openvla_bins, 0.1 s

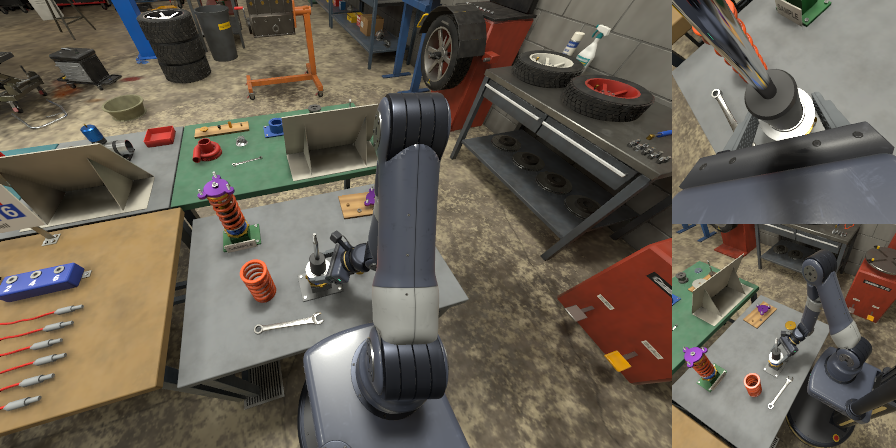R -53 135 769, -72 26 64, 25 -76 60, 78. Base. Head -16 52. Camera 802, 0 -62 -78

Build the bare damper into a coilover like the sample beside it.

128 128 128 128 128 128 227 128 128 128 128 128
